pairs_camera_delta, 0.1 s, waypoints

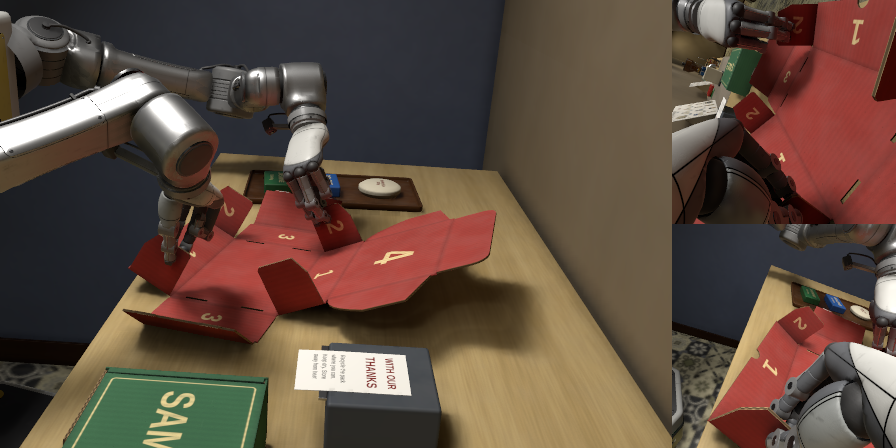R -226 40 1017, -28 87 40, 28 -32 90, 0, tips 17 42 134, 27 55 135, 8 56 134, -11 46 60. L -25 -13 1199, 37 90 21, 28 -32 91, 0, tips 17 -42 134, 24 -55 135, 6 -55 135, -11 -46 60. Base. Camera 473, 6 -94 -35

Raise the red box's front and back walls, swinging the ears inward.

R: position x=+20 y=+14 z=-1 rotation rx=+2.6 ry=-3.0 rz=+8.5 thumb thumb_x=+2 thumb_y=+29 thumb_z=-14 index index_x=-6 index_y=-15 index_z=-7 middle middle_x=-2 middle_y=-12 middle_z=-6 ring ring_x=+0 ring_y=-1 ring_z=+1 | L: position x=-20 y=+11 z=+10 rotation rx=-2.8 ry=+3.1 rz=-8.2 grip=+1 thumb thumb_x=+4 thumb_y=-30 thumb_z=-14 index index_x=-3 index_y=+15 index_z=-7 middle middle_x=-1 middle_y=+14 middle_z=-9 ring ring_x=+0 ring_y=+1 ring_z=+1 | base forward=+0 left=+0 turn_left=+0.0
